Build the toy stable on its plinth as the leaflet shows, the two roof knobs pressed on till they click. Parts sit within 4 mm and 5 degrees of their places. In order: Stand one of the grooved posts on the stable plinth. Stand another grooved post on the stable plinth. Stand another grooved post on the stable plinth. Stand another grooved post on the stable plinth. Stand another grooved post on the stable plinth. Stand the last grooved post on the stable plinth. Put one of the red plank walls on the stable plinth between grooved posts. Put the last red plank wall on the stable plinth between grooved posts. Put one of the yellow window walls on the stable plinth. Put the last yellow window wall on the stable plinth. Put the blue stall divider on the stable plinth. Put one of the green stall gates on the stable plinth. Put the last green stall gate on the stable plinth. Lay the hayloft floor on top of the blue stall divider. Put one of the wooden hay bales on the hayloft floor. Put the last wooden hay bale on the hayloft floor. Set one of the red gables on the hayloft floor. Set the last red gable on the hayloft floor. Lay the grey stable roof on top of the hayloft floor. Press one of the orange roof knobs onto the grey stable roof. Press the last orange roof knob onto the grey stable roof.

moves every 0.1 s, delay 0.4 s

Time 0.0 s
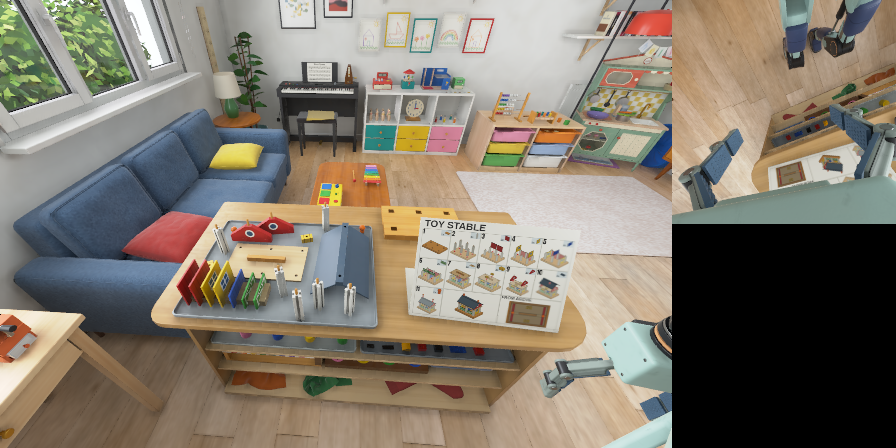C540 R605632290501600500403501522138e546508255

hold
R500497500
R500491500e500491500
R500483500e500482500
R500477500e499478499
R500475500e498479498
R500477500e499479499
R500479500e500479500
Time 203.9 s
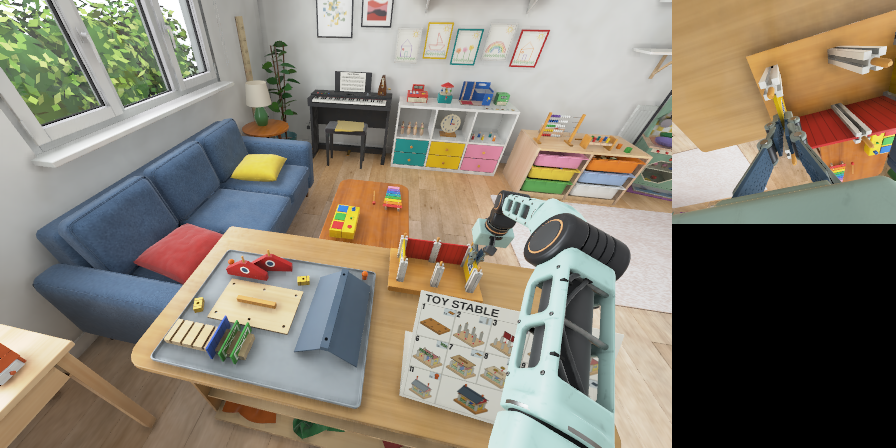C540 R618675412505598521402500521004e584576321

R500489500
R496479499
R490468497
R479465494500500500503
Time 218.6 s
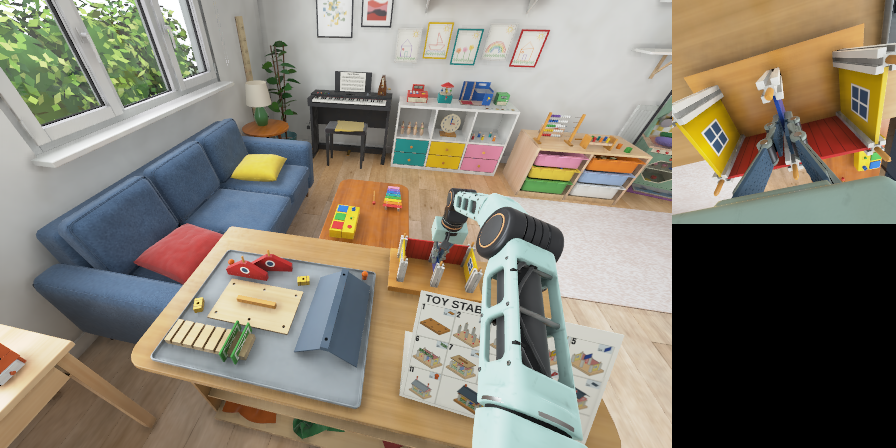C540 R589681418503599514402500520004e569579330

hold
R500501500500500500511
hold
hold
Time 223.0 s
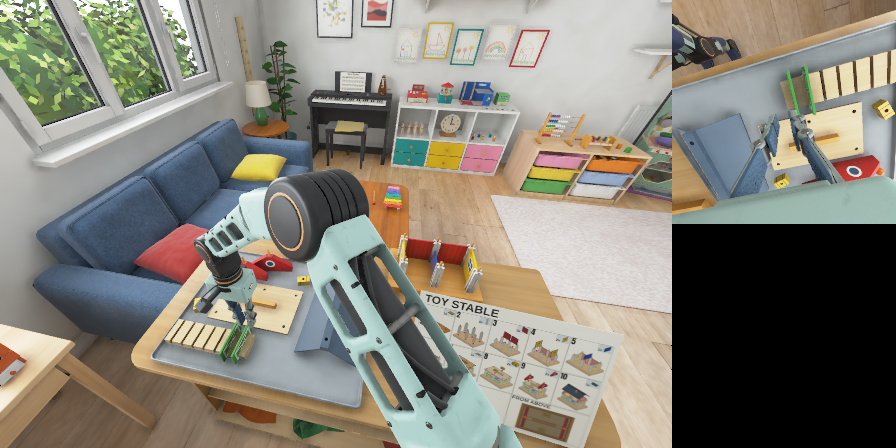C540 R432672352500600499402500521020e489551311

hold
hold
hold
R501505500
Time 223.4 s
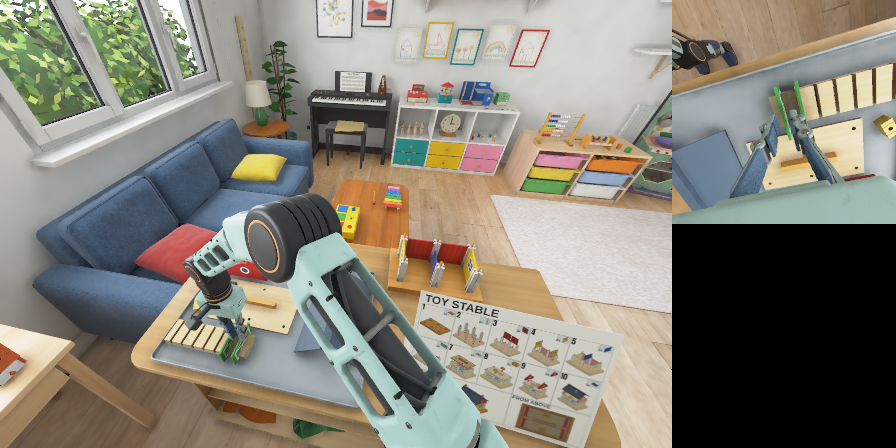C540 R426683349500600499402500521020e483559311

R502510500
R502516500
R501518500
R500515500
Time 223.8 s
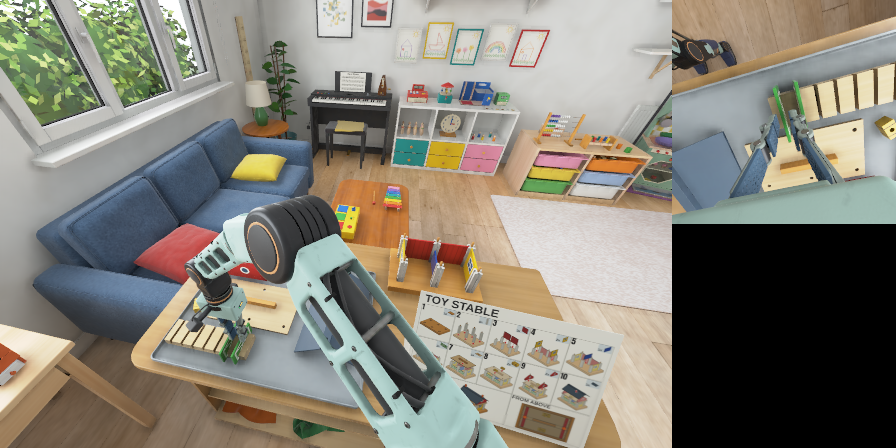C540 R426684349500600500402500521020e483559311

R500509500
R500504500
hold
hold
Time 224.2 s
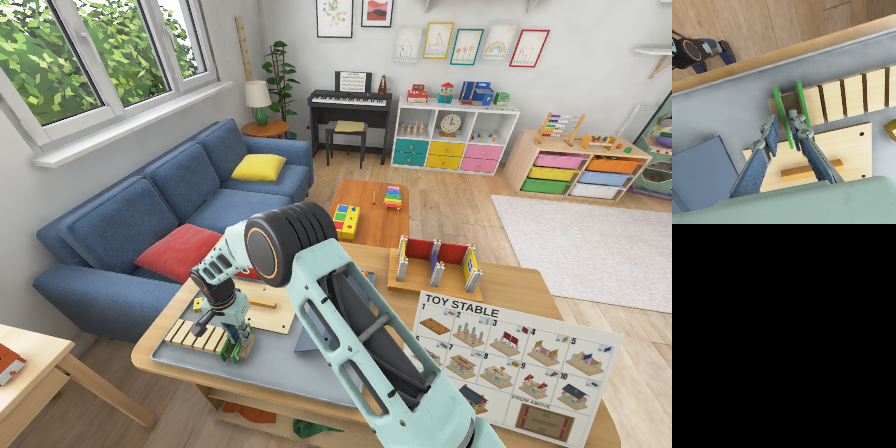C540 R427690349500600499402500521020e482563312

R500500500500501500480
hold
hold
hold
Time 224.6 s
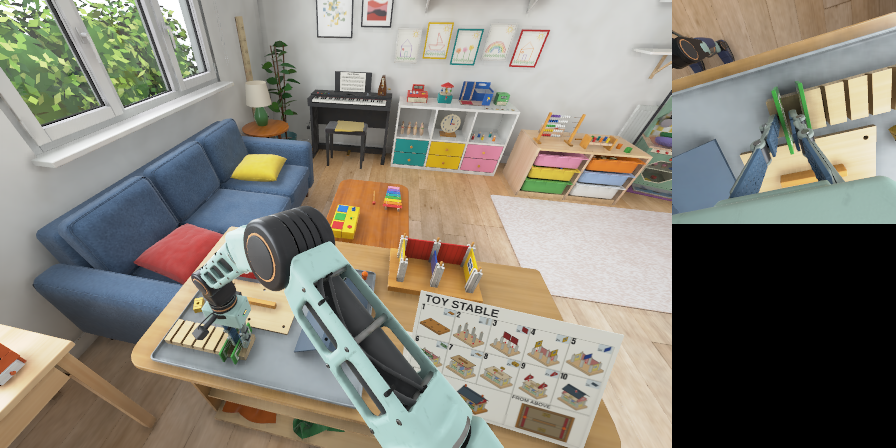C540 R427692349500600500402500521020e481565313

hold
hold
hold
hold
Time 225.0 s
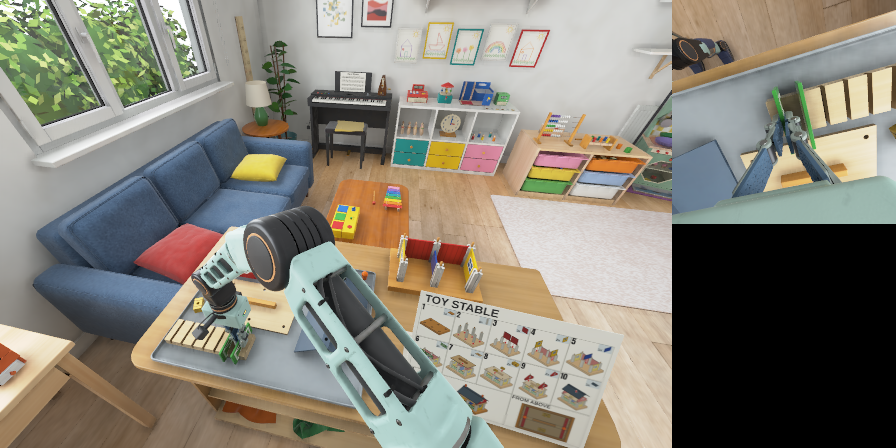C540 R427692349500600500402500521005e481565313

R500492500
R501483500
R504472501500501500500e510481498
R510464503500502499500e515475497
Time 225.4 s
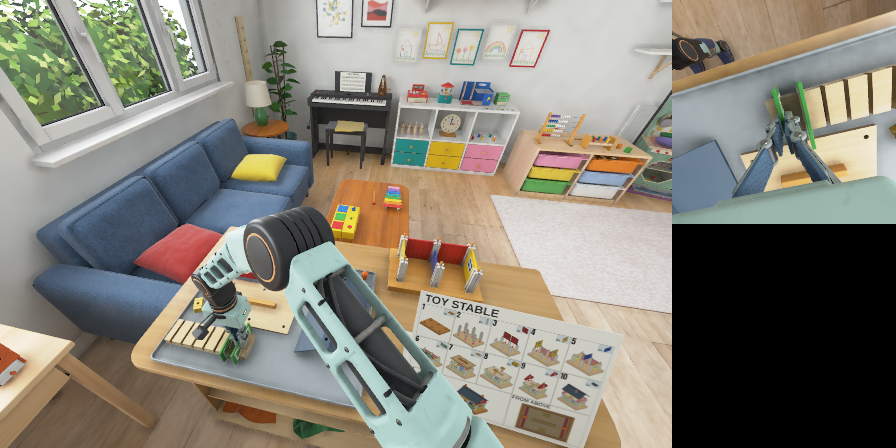C540 R427692349500600500402500521004e481565313

R523463507500506499500
R536468511500510500500
R545477514499512500500
R550484516499513500500
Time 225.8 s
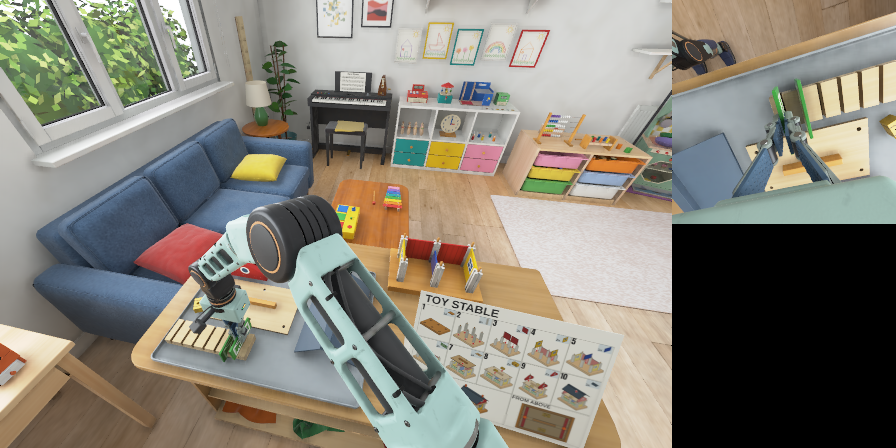C540 R428683350499600500403499522004e484560312

R551489515499513499500
R552490516500513499500
R552490516500514499500
R552490515499514500500
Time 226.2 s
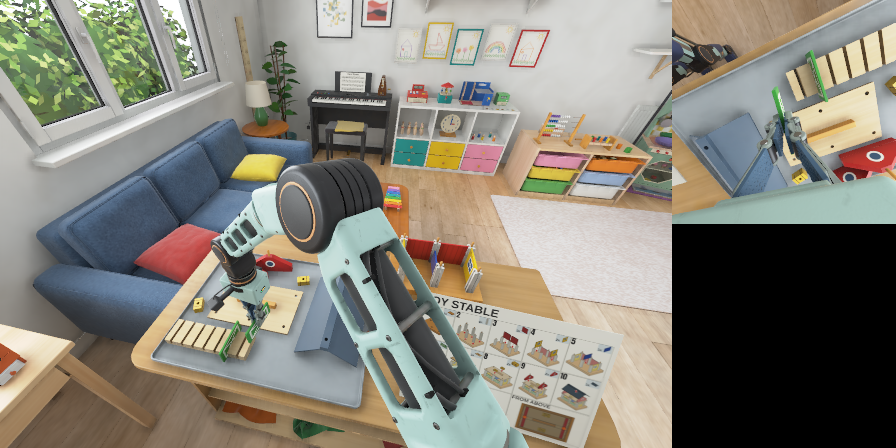C540 R444671355499600500407499537004e494547311

R552490516500513500500
R552491516500513499500
R552491515500514499500
R551491516500514500500
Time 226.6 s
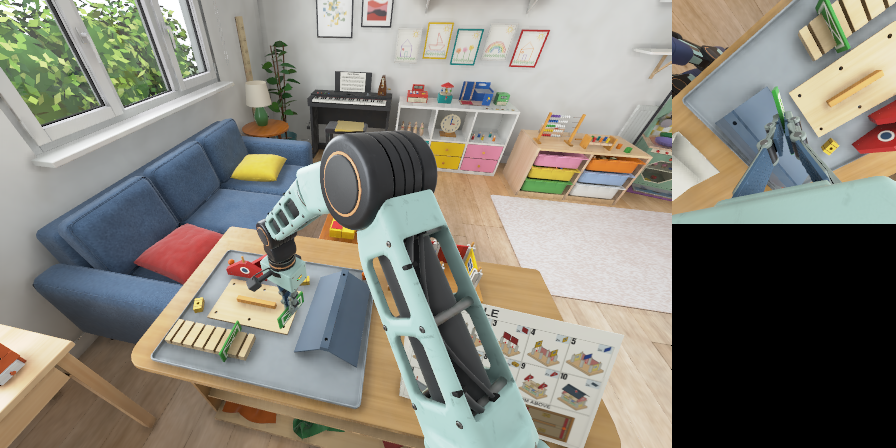C540 R467666361500600500417500555004e507539310

R552491516499514500500
R552490516499513499500e525497501
R552490516500513499500
R552491515500513499500
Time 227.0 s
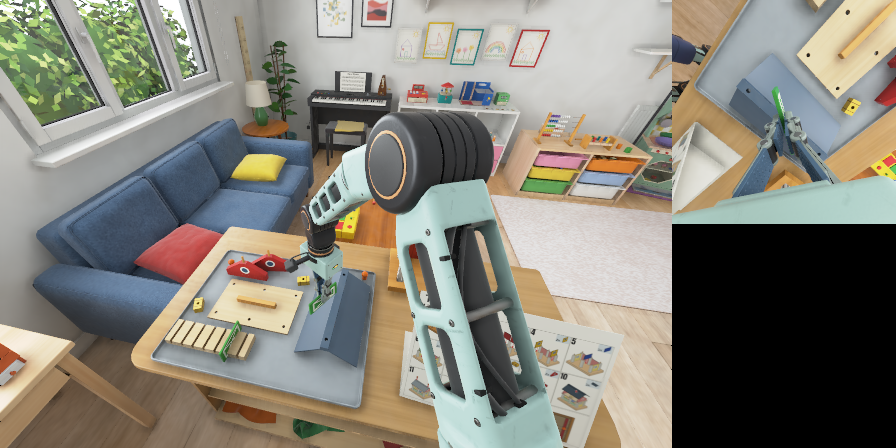C540 R493662369499600500432499573004e521533310

R553491516500514499500
R552491516500514500500
R552491516501513500500
R552491516501513499500
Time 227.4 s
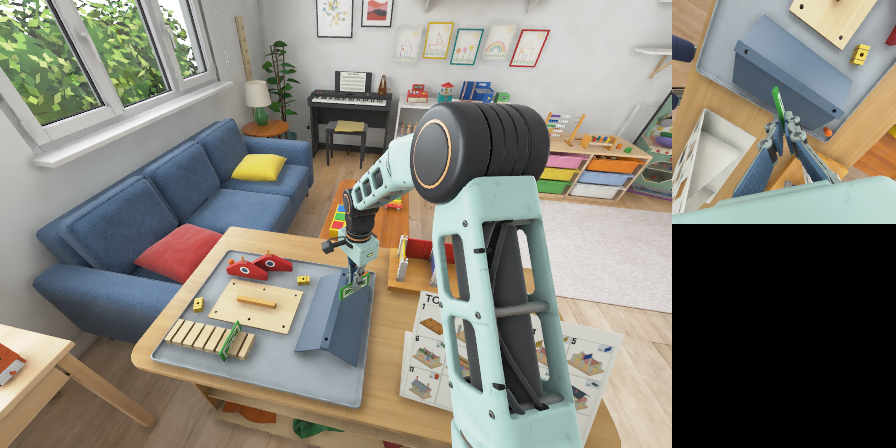C540 R513658375500600500446500584004e529532310

R552491516500514499500
R552491516500514500500
R552491516500513500500
R553491515500513499500
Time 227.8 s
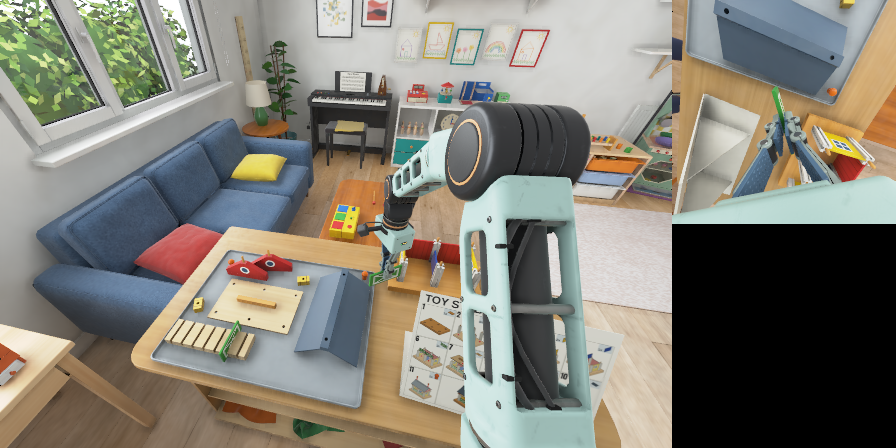C540 R537654382500600500464500593004e538532311

R552491516500514499500
R552491516501514500500
R552491516501513500500
R552492516500513499500
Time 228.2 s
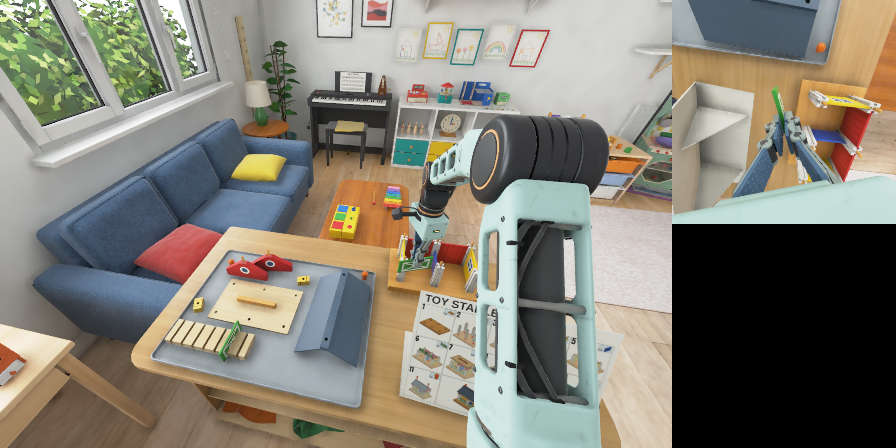C540 R559650389500600499484500599004e546536314

R550499515500513499500
R545507514501512499500
R532517510501508499500
R517523505501504500500
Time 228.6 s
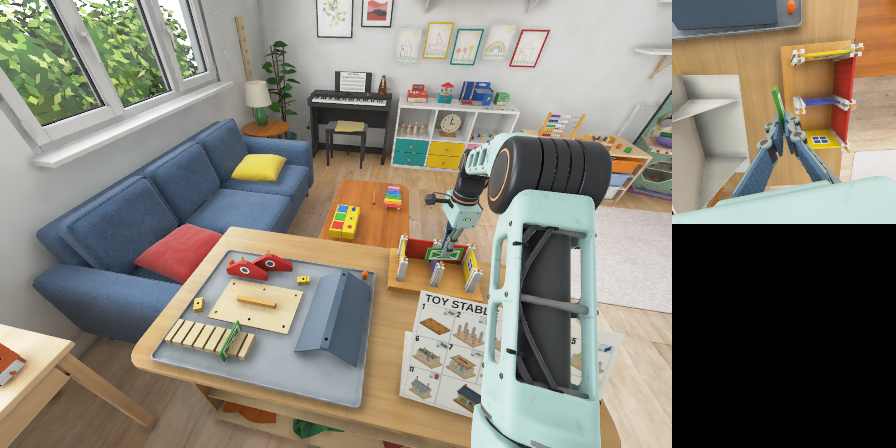C540 R582645396500600500505500600004e555543318

R506520502
R501513501
R499506500500500499500
hold
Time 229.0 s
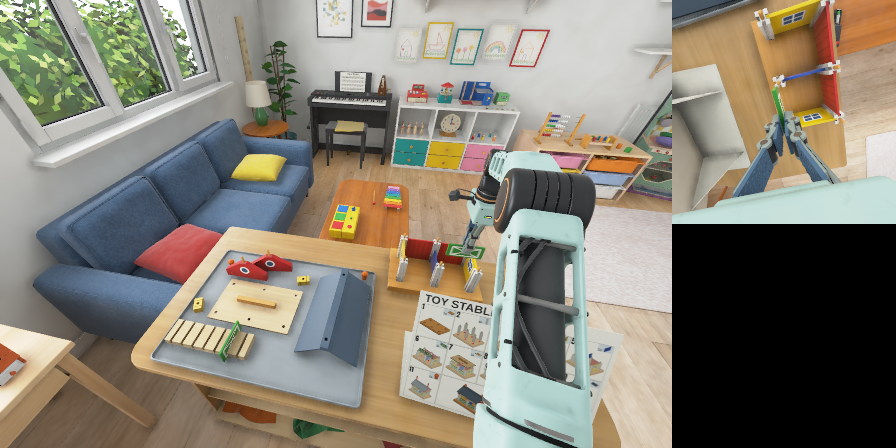C540 R599650400500600499520501598004e564556323

hold
hold
R500500500
hold
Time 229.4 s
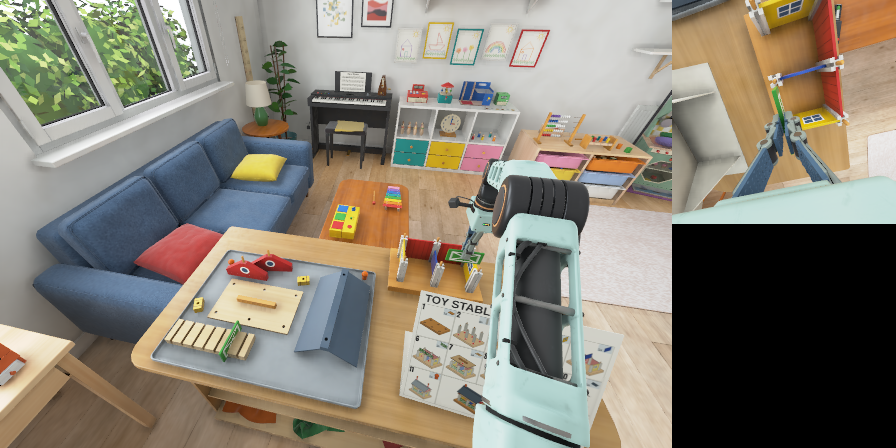C540 R600655401500600500521500598004e565559324

hold
R500501500500500501500
R500502499501500502500
R500503499
R500504499
R499505500
R500505500
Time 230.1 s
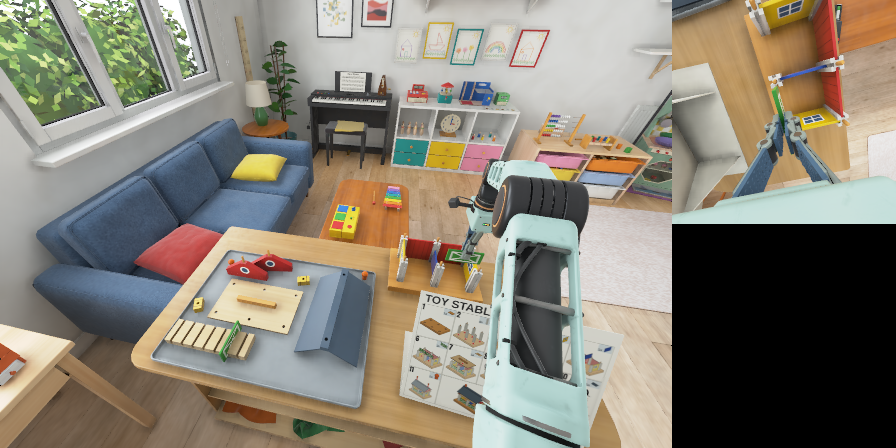C540 R600655401500600500520500598004e565560325

R500505500
R500505500
R500505500
R500505500
